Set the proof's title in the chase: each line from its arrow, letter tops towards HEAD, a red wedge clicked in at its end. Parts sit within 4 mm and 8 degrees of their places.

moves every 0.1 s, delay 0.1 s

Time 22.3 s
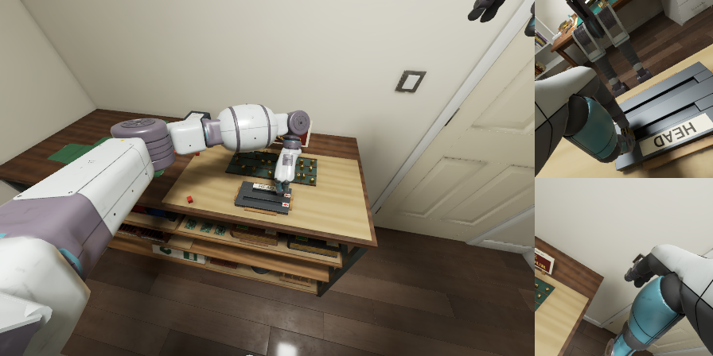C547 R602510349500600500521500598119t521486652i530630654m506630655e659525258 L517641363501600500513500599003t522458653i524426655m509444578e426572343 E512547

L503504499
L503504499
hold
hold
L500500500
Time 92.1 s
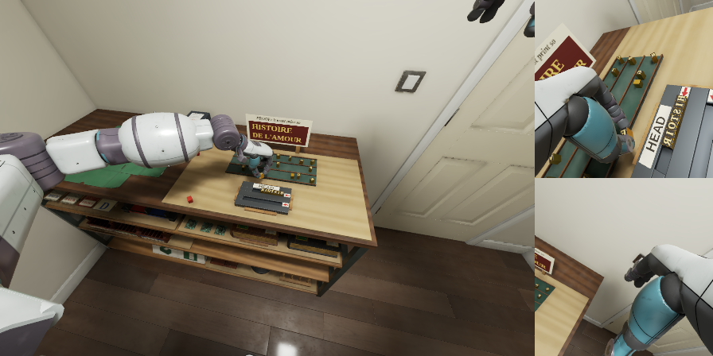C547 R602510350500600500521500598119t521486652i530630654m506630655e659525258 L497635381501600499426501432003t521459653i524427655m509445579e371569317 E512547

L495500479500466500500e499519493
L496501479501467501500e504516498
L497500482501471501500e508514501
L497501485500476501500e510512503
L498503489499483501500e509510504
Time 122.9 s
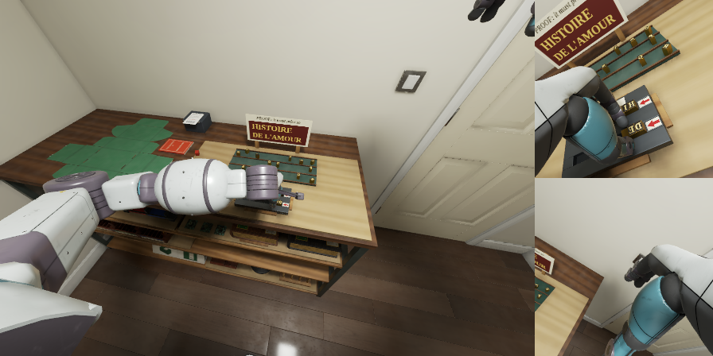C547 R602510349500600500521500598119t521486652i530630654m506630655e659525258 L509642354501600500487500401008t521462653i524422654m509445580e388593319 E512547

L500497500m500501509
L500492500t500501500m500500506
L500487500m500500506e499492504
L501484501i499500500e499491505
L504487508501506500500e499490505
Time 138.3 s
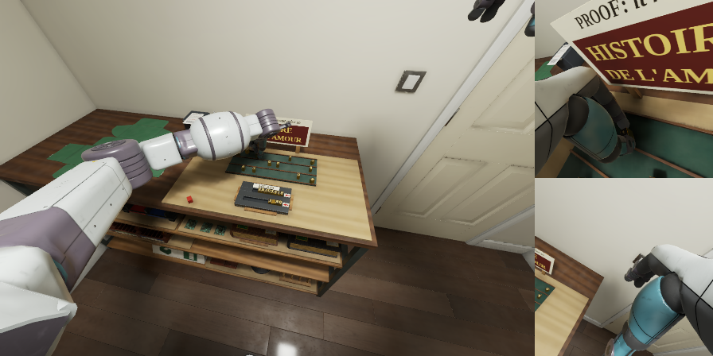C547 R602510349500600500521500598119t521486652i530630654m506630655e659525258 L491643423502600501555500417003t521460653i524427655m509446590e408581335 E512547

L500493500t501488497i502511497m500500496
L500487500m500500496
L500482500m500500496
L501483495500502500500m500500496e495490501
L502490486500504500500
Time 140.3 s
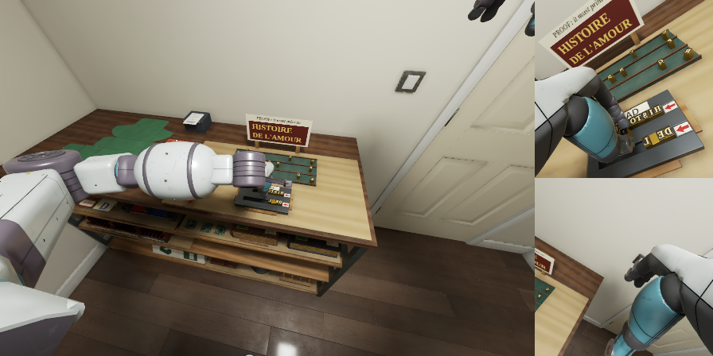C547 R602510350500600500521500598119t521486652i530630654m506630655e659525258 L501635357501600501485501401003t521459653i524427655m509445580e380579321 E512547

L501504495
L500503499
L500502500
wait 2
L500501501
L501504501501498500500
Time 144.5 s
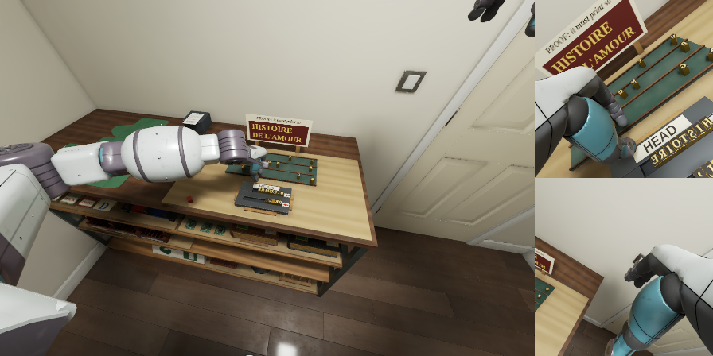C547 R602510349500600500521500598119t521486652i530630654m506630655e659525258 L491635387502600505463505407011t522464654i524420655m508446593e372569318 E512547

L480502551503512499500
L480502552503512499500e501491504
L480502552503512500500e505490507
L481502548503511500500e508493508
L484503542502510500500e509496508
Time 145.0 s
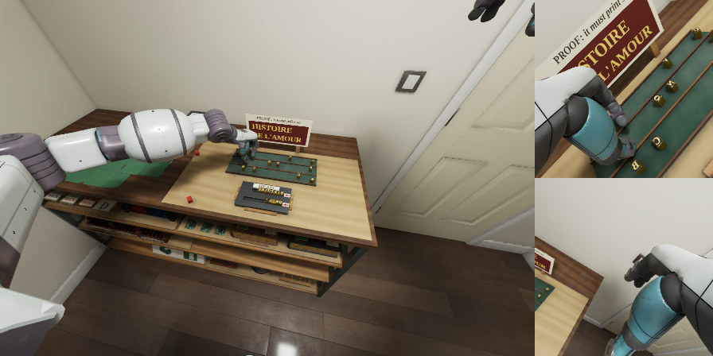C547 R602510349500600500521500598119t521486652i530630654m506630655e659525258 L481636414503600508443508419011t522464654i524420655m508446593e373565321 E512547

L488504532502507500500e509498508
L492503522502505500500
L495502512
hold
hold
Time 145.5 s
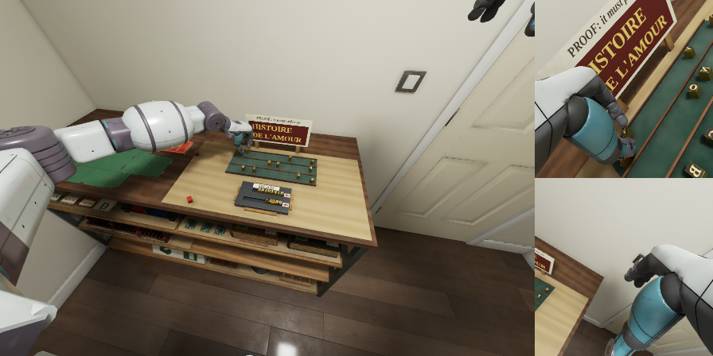C547 R602510349500600500521500598119t521486652i530630654m506630655e659525258 L476637427504599510434510425011t522464654i524420655m508446593e377565323 E512547

hold
L501500502
L503503510500501500500
L505506517
L503511514
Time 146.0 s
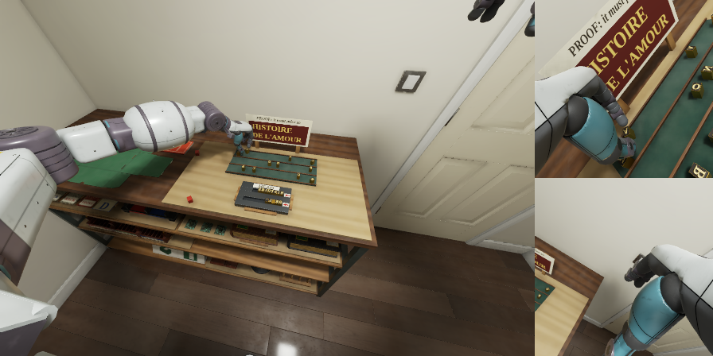C547 R602510349500600500521500598119t521486652i530630654m506630655e659525258 L477638430504599510434510426011t522464654i524420655m508446593e380566325 E512547

L502513506
L500511500
L499507499
hold
hold
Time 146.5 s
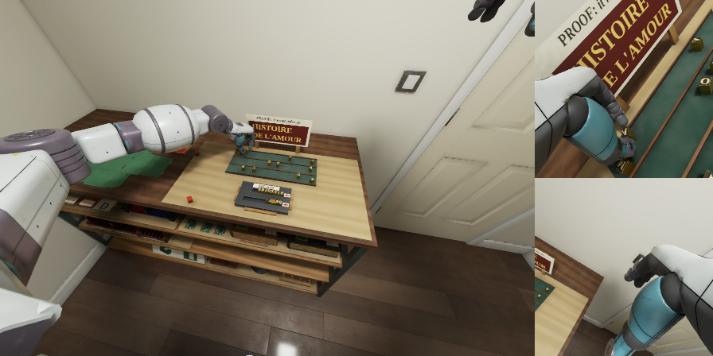C547 R602510349500600500521500598119t521486652i530630654m506630655e659525258 L477643432504599510434510426010t522464654i524420655m508446593e382568326 E512547

hold
hold
Lt499497499
L500500500t500494499i500504500
Lt500494500
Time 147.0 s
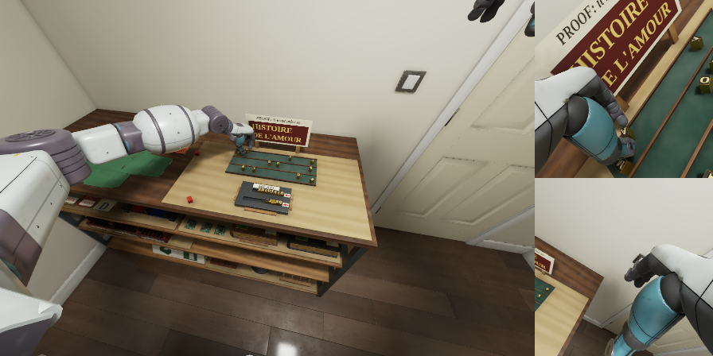C547 R602510349500600500521500598119t521486652i530630654m506630655e659525258 L478643432504599510434510426008t521462653i524421655m508446593e381568326 E512547

Lt500496500i500504500
Lt499497500i500504500
Lt500499499i500502499
Lt501494498i501506498m500500498
Lt501490497i501509497m500501496
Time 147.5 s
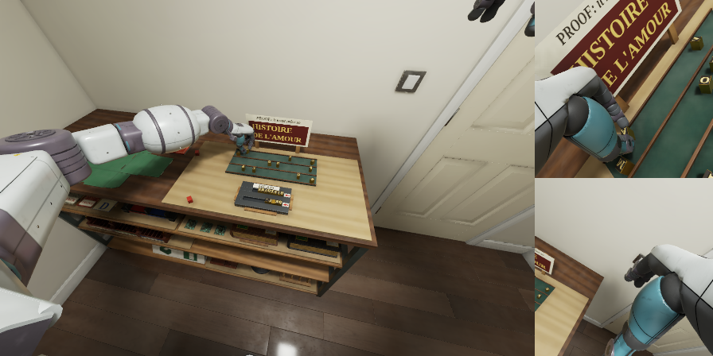C547 R602510349500600500521500598119t521486652i530630654m506630655e659525258 L478643432504599510434510426003t521459653i524424654m508446593e381568326 E512547

L500499500t501489497i501509497
L500495500m500500496
L500490500i501509497m500500496
L500484500m500500496
L500481499500501501500m500500496
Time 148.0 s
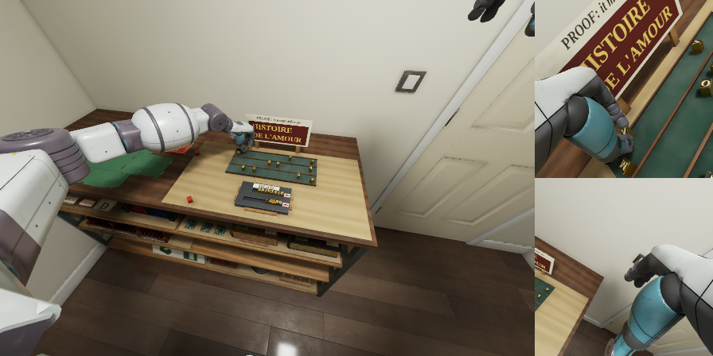C547 R602510349500600500521500598119t521486652i530630654m506630655e659525258 L478640432504599510434510426001t521458653i524425654m508446586e381567326 E512547

L502486493500507501500
L504494485500515501500m500500496e495494498
L506499476499524502500
L509498469499531503500m500500496
L511498464499535503500
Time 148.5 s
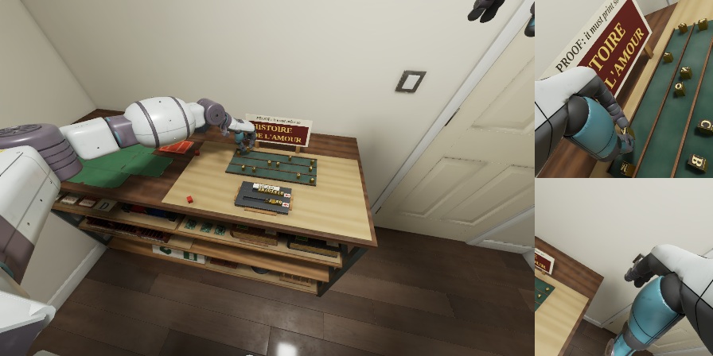C547 R602510349500600500521500598119t521486652i530630654m506630655e659525258 L480636422503600509413507452001t521458653i524425654m509446581e379565325 E512547

L511497463498536502500m500499498
L512498462498537502500e508506504
L512499463498537502500e511504507
L512499463498537502500e514503509
L511499463498537502500e516503510
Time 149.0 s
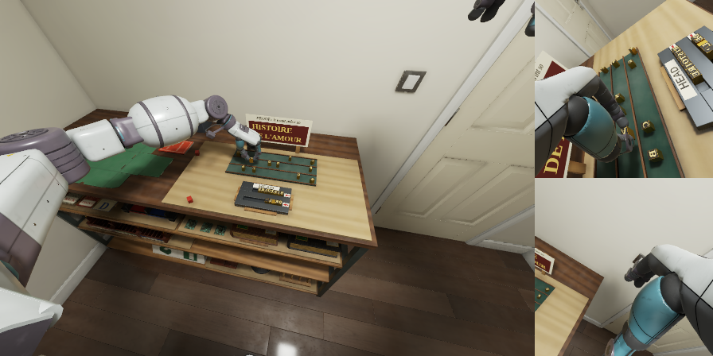C547 R602510349500600500521500598119t521486652i530630654m506630655e659525258 L486635402504600507401503517002t521458653i524425654m509445579e382568326 E512547

L511498463498537502500e519502511
L511500463498537503500e520502512
L511500463499537503500e521501512
L511501463499537502500e521501512
L511499463498537502500e522499512
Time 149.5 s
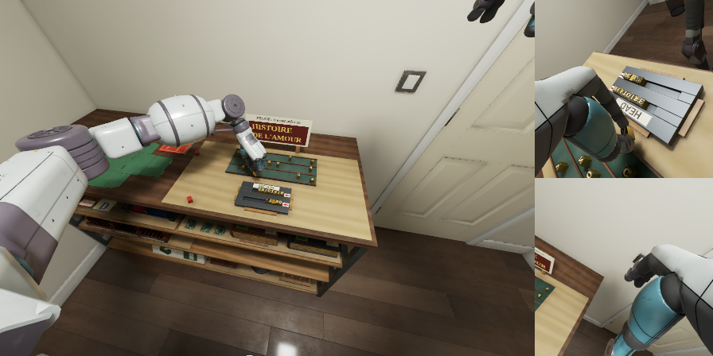C547 R602510349500600500521500598119t521486652i530630654m506630655e659525258 L492634382505600505434500575002t521458653i524425654m509445579e391568332 E512547

L510501462498537502500e523501512
L511501463499537502500e523501511
L510501464499536501500e523500510
L509501468499532501500e520500509
L508501473499527501500e518500508
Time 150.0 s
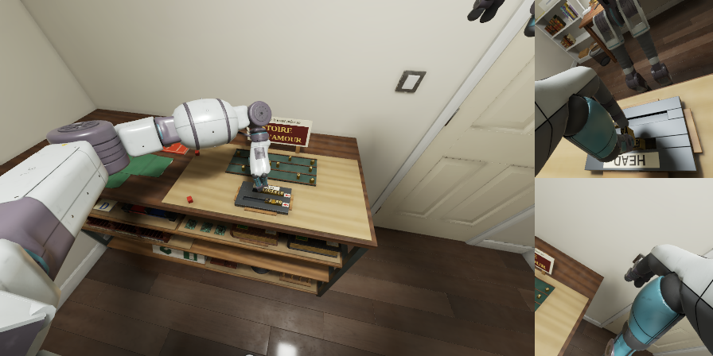C547 R602510350500600500521500598119t521486652i530630654m506630655e659525258 L497635363505600501494499600002t521458653i524425654m509445579e401569337 E512547

L505502479499521501500t502489497m500499500e514501506
L504501486499514501500e510500504
L502503493499507501500
L501505498
L500504500
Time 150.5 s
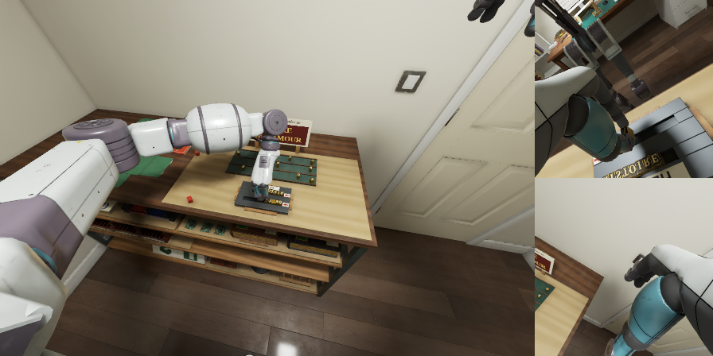C547 R602510350500600500521500598119t521486652i530630654m506630655e659525258 L499636356504600499517500599002t522457653i524425654m509444579e406569338 E512547

hold
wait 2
L500502499
L499505500500499500500
L499506500500498501500
L500505500
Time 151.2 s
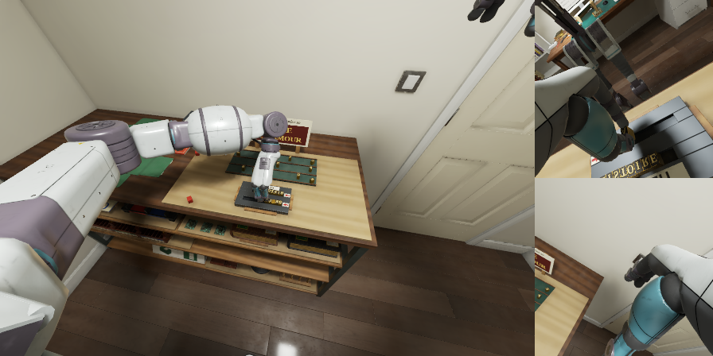C547 R602510350500600500521500598119t521486652i530630654m506630655e659525258 L498638356504600499516500599002t522457653i524425654m509444579e406570338 E512547

L500505500
L500506500
L500506500
L501505500
L502505500
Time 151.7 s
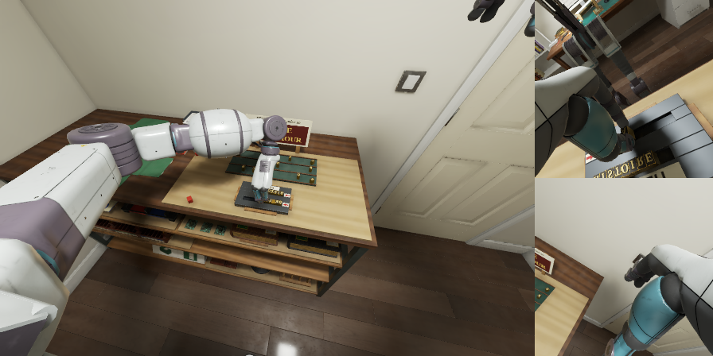C547 R602510350500600500521500598119t521486652i530630654m506630655e659525258 L498641356503600499515500599002t522457653i524425654m509444579e406572338 E512547

L503504499
L502503499
hold
L500501500
hold
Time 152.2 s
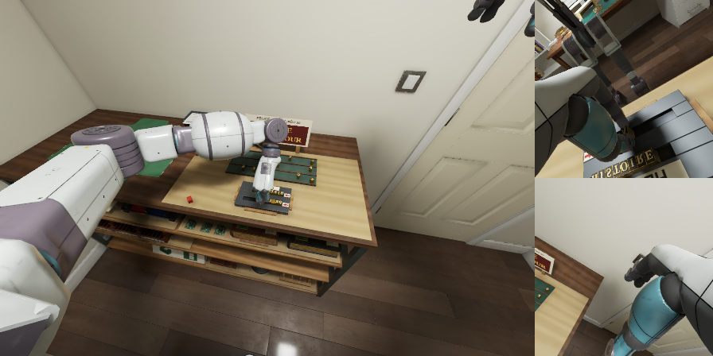C547 R602510350500600500521500598119t521486652i530630654m506630655e659525258 L499643356503600499515500599002t522457653i524425654m509444579e407573338 E512547

L500500500
hold
Lt502492498i501507499
Lt500497499i500502499
Lt500501500i500500499
Li500500499
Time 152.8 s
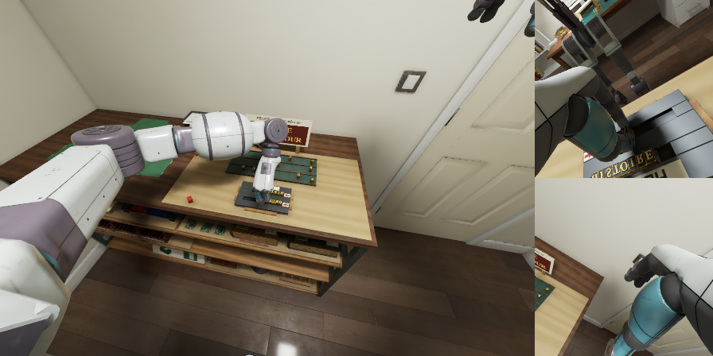C547 R602510350500600500521500598119t521486652i530630654m506630655e659525258 L499643356503600499515500599003t522458653i524424654m509444579e407573338 E512547

Lt500501500i500499500
Lt500501500
L500499500t500501500i500498500
L500496500t500501500i500499500
L500492500
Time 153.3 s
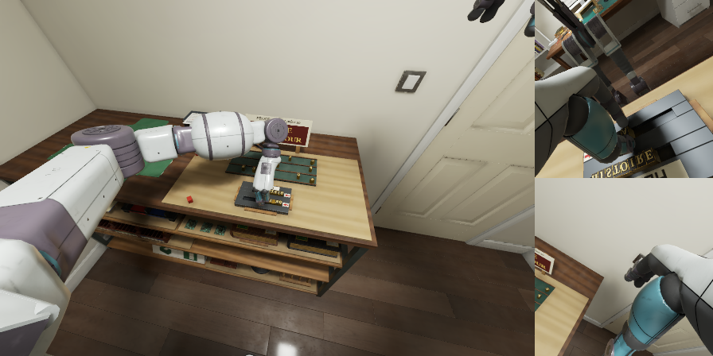C547 R602510350500600500521500598119t521486652i530630654m506630655e659525258 L499642356503600499515500599006t521460653i524422654m509444579e407572338 E512547

L500487500i500501500
L499485501500498500500t500503500i500500501m500502504e497490502
L496488509500493500500m500501504
L491493520500487500500i500499500m500501509
L483497533499478500500m500499506
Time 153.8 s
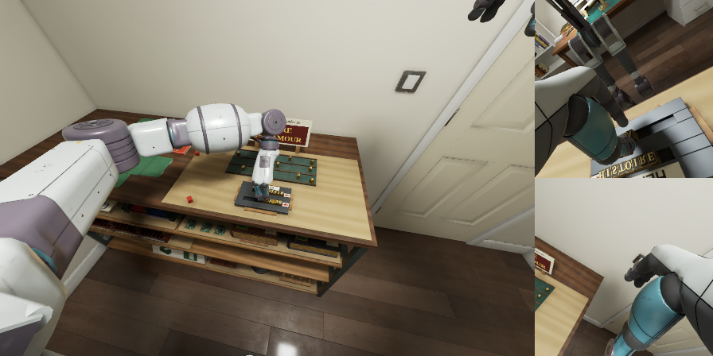C547 R602510349500600500521500598119t521486652i530630654m506630655e659525258 L497636360503600500505500600008t521463653i524421655m509446584e404569338 E512547

L477497544499470501500t500501500m500500504
L474497550500466501500i499499500m500500503e481496492
L475498550500466500500m500500503e482495493
L475499550500466500500e484496493
L475500550501466500500m500500503e486499493
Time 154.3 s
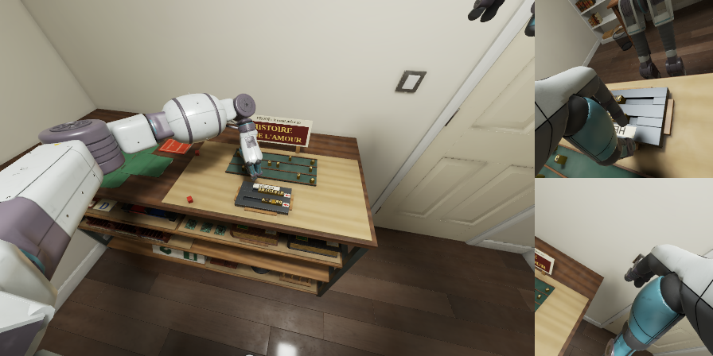C547 R602510349500600500521500598119t521486652i530630654m506630655e659525258 L485635385502600498447503585010t521463653i523420654m509445590e396568334 E512547

L474499551501466500500e487498493
L473501550501466501500m500500502e489498495
L473503550501465501500e490499496
L474502550501466500500e492499496
L477502545502470500500e495499497
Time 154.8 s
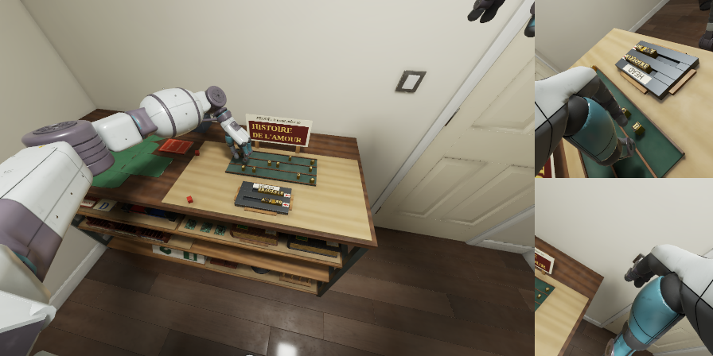C547 R602510349500600500521500598119t521486652i530630654m506630655e659525258 L471636412502600498407502537010t521463653i523420654m509446592e391567332 E512547

L481503538502475501500e497499498
L487503527502481501500
L492503518501487500500
L496501510501494500500
hold
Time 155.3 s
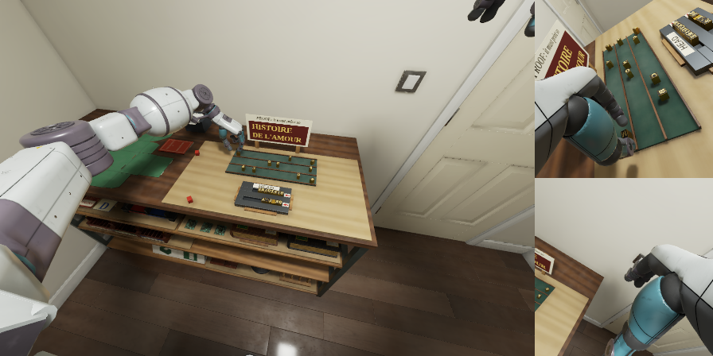C547 R602510349500600500521500598119t521486652i530630654m506630655e659525258 L464637426501600498400501507010t521463653i523420654m509446592e391567332 E512547

hold
hold
L507504503501499500500
L513509507
L511513505
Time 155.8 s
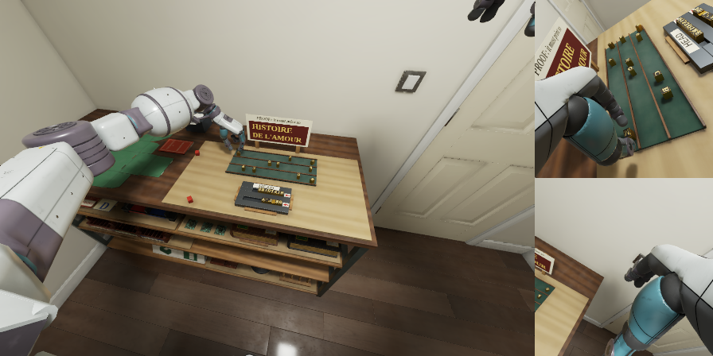C547 R602510350500600500521500598119t521486652i530630654m506630655e659525258 L467639427501600500400501506010t521463653i523420654m509446592e394568333 E512547

L504515502
L500512500
L499507500
L499502500
hold
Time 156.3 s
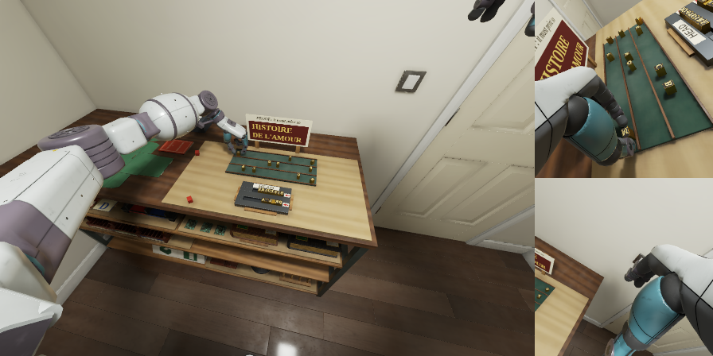C547 R602510349500600500521500598119t521486652i530630654m506630655e659525258 L468644428501600500400501506010t521463653i523420654m509446592e396571334 E512547

hold
hold
Lt500499500
Lt500496500i500503500
hold
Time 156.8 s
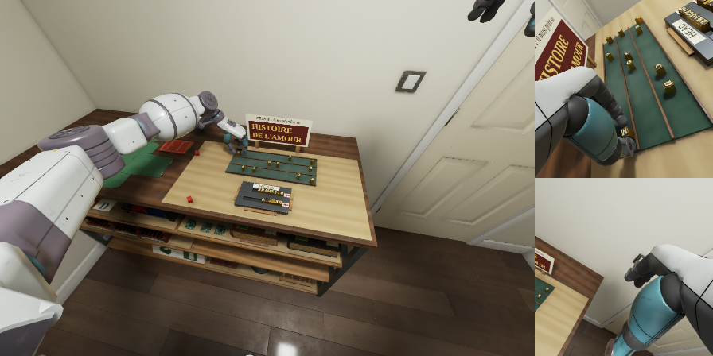C547 R602510349500600500521500598119t521486652i530630654m506630655e659525258 L467644427501600500400501506009t521462653i523421655m509446592e396571333 E512547

Lt500496500i500504500
Lt500497500i500504500
Lt500497500
Lt500499500i500501500
Lt501495498i501505498m500500498
Lt501491497i501509497m500501496
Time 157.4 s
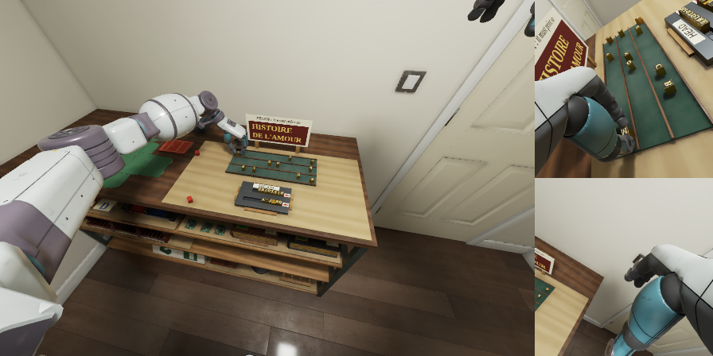C547 R602510350500600500521500598119t521486652i530630654m506630655e659525258 L467644427501600500400501506004t521459653i524424655m509446593e396571333 E512547

Lt501490497i502510497
L500499500t501490497m500500496
L500495500m500500496
L500490500m500500496
L500484500m500500496e496489501
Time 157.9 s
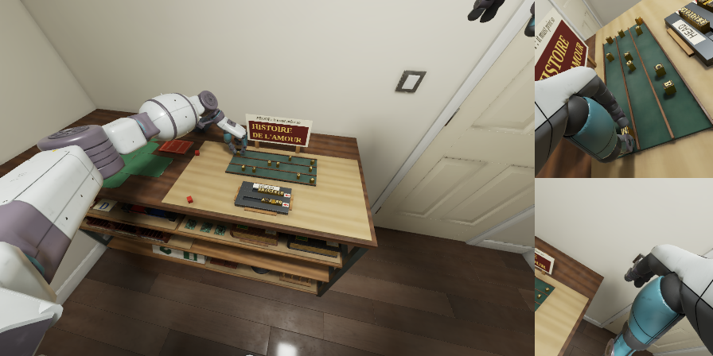C547 R602510349500600500521500598119t521486652i530630654m506630655e659525258 L467643427501600500400501506001t521458652i524425654m509446586e395570333 E512547

L501481498500501500500
L504485490500506500500m500500496
L508494479499514500500
L514498466499523500500m500500497
L519497456500531500500m500499498
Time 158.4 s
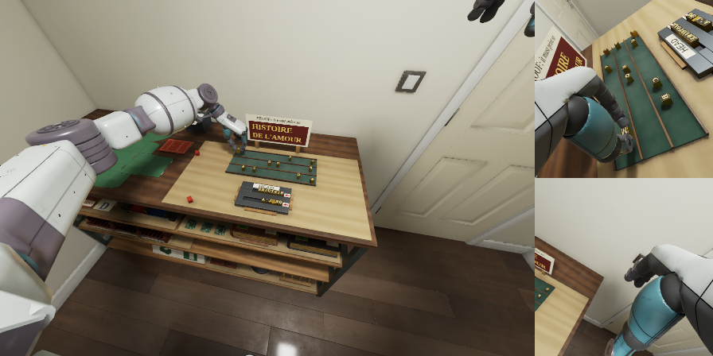C547 R602510350500600500521500598119t521486652i530630654m506630655e659525258 L470636421501600500402501520001t521458652i524425654m509446581e393567333 E512547

L520497450500534500500e502498501
L521497448499535500500e504497503
L521497448499535500500e507499504
L521500449499536501500e509501505
L520498450499536501500e511500506
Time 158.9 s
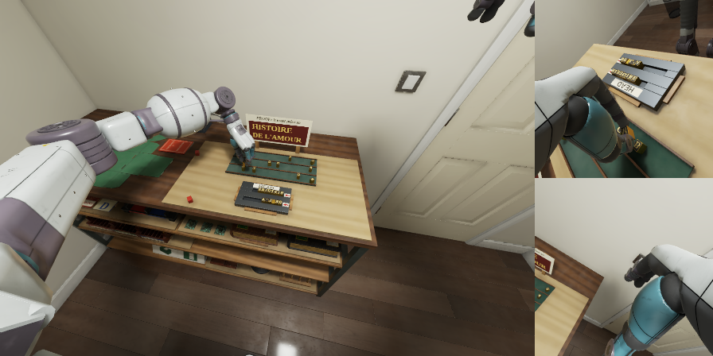C547 R602510350500600500521500598119t521486652i530630654m506630655e659525258 L481635394501600501433500574002t521458652i524425654m509445579e394567334 E512547

L520500449498535501500e513501506
L520500449498535501500e514501506
L520500450498534500500e516501507
L518502456499531500500
L515501463499526501500
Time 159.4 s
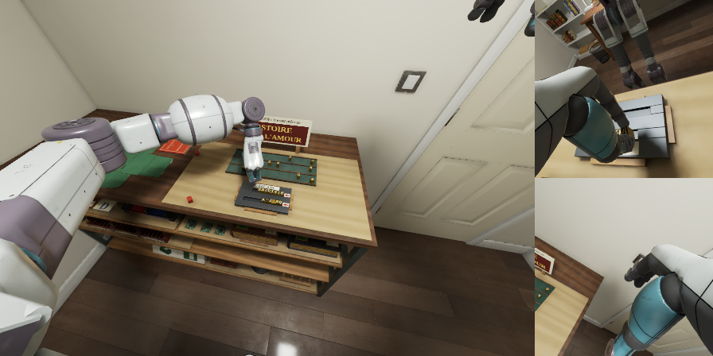C547 R602510350500600500521500598119t521486652i530630654m506630655e659525258 L491635368501600501491499600002t521458652i524425654m509445579e401567337 E512547

L511502473499519501500
L507503482499513500500
L503504491
L501505497499502500500
hold
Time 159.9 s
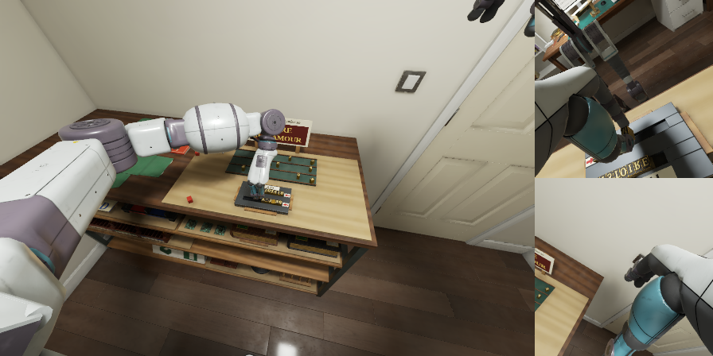C547 R602510350500600500521500598119t521486652i530630654m506630655e659525258 L495636357501600501517499599002t521458652i524425654m509445579e404569338 E512547

hold
hold
hold
L500502499500498500500t502491498m500499499
L500505499500496501500
L500506500500496501500
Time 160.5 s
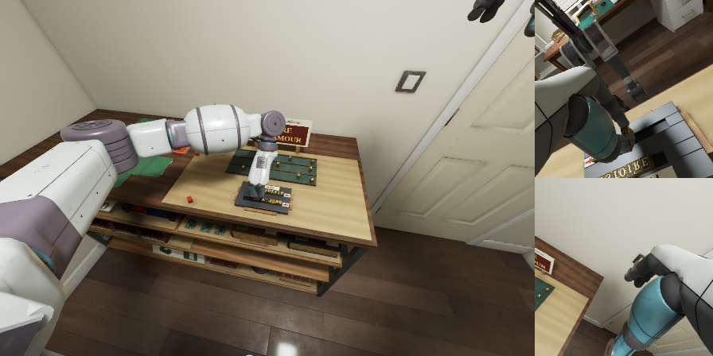C547 R602510350500600500521500598119t521486652i530630654m506630655e659525258 L495637357501600500515500599002t522458652i524425654m509444579e404570338 E512547

L501505501500497500500
L500505500
L500506500e499499500
L500506500
L501505500
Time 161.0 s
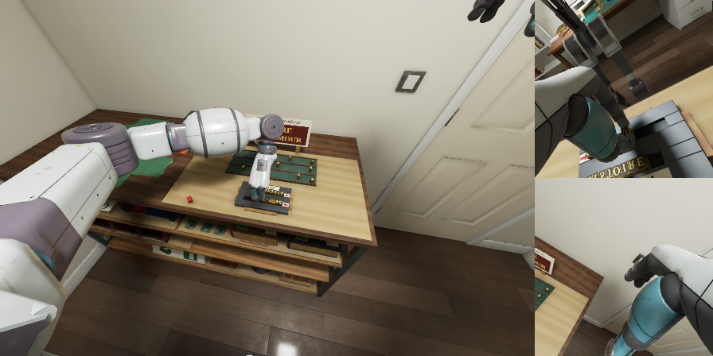C547 R602510349500600500521500598119t521486652i530630654m506630655e659525258 L495641357500600500512500599002t522458653i524425654m509444579e404570337 E512547

L503504499
L503504499
L502503500
hold
hold
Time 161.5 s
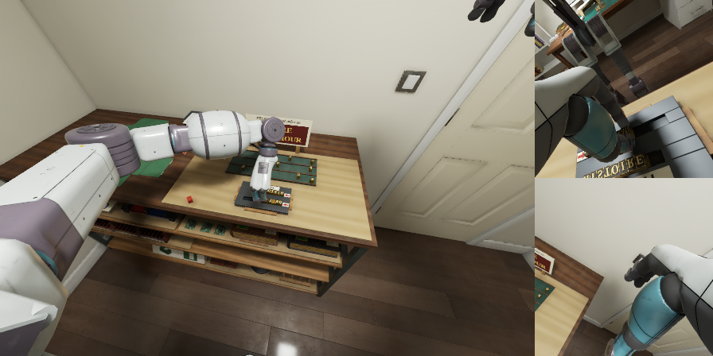C547 R602510349500600500521500598119t521486652i530630654m506630655e659525258 L496643357500600500512500599002t522458653i524425654m509444579e405571337 E512547

Li501509497
Lt501496499i500504499
Lt500501500i500499500
hold
Lt500501500
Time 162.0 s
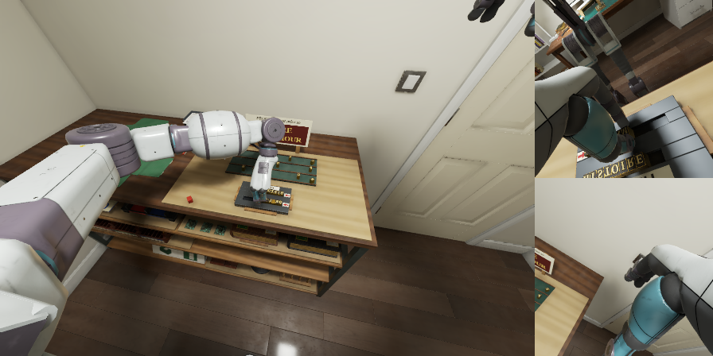C547 R602510349500600500521500598119t521486652i530630654m506630655e659525258 L496643357500600500512500599005t522459653i524424655m509444579e405571337 E512547

Lt500501500i500499500
Lt500501500
Lt500502500i500498500
hold
Lt500502500m500501505
Lt500502500i499499500m500500507
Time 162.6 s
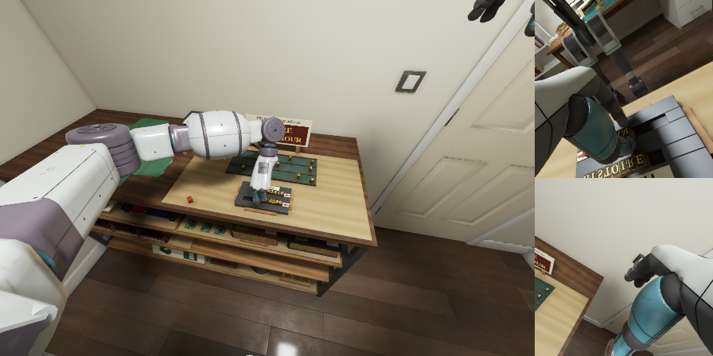C547 R602510349500600500521500598119t521486652i530630654m506630655e659525258 L496643357500600500512500599008t521462653i524422655m509444579e405571337 E512547

L500498500m500500507
L500494500m500500504
L500489500m500500503
L500485500m500500503
L501486504500496500500
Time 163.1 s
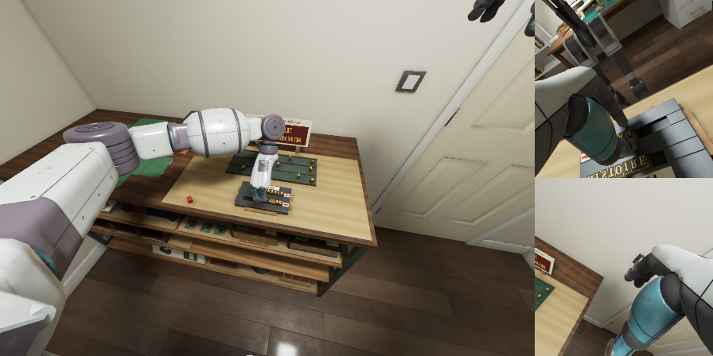C547 R602510349500600500521500598119t521486652i530630654m506630655e659525258 L496638357500600500512500599009t521463653i523421655m509445588e405570338 E512547

L501491511500489500500m500500503
L502496520500480500500e495497499
L504497530500471500500m500500502e493498498
L505497535500466499500m500500502e492500496
L504498536500465499500e490501495
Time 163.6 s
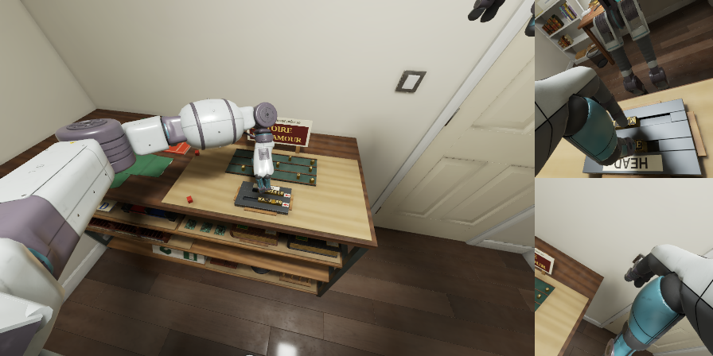C547 R602510349500600500521500598119t521486652i530630654m506630655e659525258 L498635368500600499471501596009t521463653i523421655m509445591e402569337 E512547

L504498536501464499500m500501502e490501495
L505500536501464499500e489502495
L504500537501464499500e489501495
L504501537501464499500e489501495
L504501537501464499500e489500495
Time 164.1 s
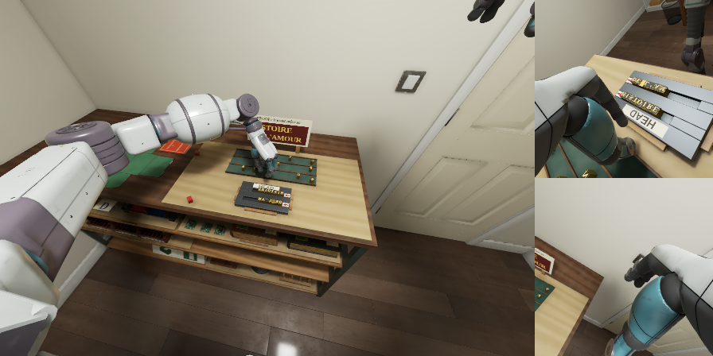C547 R602510349500600500521500598119t521486652i530630654m506630655e659525258 L500635388500600499418501557009t521463653i523421655m509446593e398569335 E512547

L504503536501464499500e490500495
L503503533501467499500e491499496
L503503529502471499500
L502504522502478500500
L501503515501484500500
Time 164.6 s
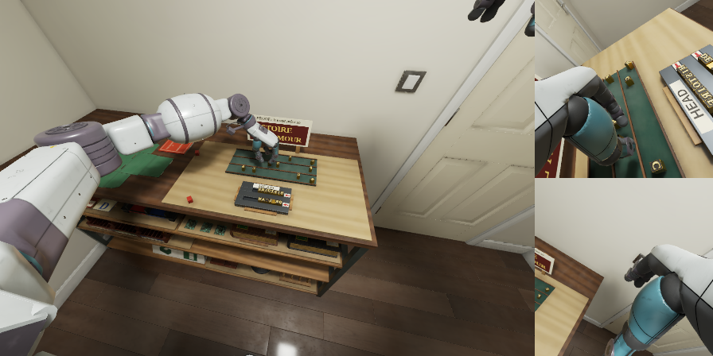C547 R602510349500600500521500598119t521486652i530630654m506630655e659525258 L502636405500600499400501505009t521463653i523421655m509446593e395568334 E512547

L501502509501491499500
hold
hold
L501501501
L506505505500499500500
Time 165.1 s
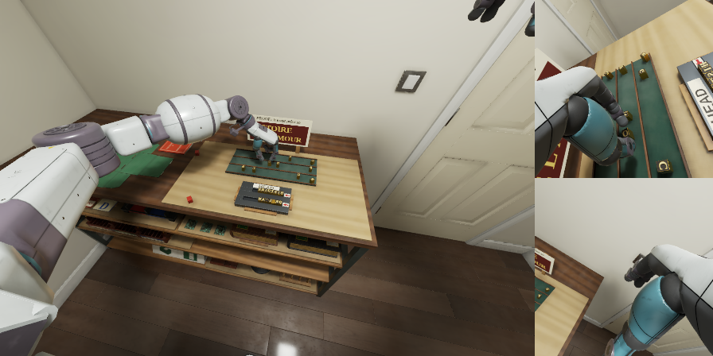C547 R602510349500600500521500598119t521486652i530630654m506630655e659525258 L502637407501600500400501497009t521463653i523421655m509446593e395569333 E512547

L511509508500498500500
L509513506
L503514502
L500511500
L500506500
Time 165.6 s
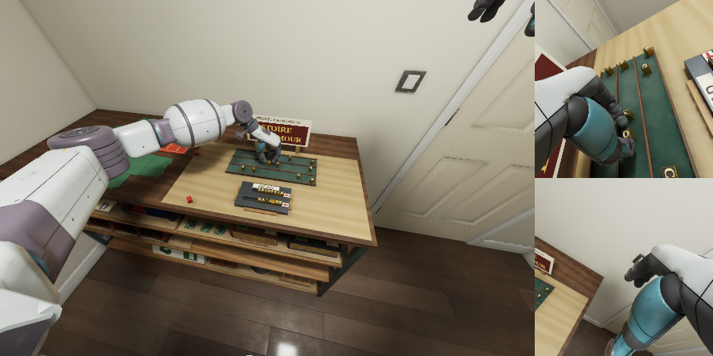C547 R602510349500600500521500598119t521486652i530630654m506630655e659525258 L505643409501600499400501495009t521463653i523421655m509446593e399572334 E512547

L500503500
hold
hold
hold
Li500499500
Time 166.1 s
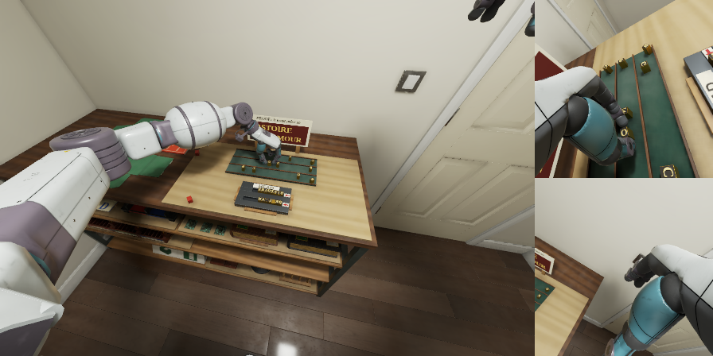C547 R602510349500600500521500598119t521486652i530630654m506630655e659525258 L506644409501600500400501495009t521463653i523421655m509446593e399572334 E512547

hold
Lt500499500i500501500
Lt500496500i500504500
hold
Lt500496500i501504500
Lt500497500i501504500
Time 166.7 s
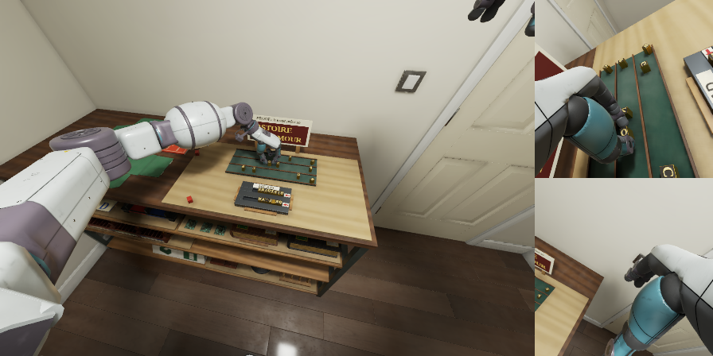C547 R602510349500600500521500598119t521486652i530630654m506630655e659525258 L506644409501600500400501495004t521460653i524424655m509446593e399572334 E512547

Lt500500499i500501500
Lt500496499i500505499m500500498
Lt501491497i501509497m500501496
Lt501489497i502510496
L500496500t501489497i502510496m500500496e499494501
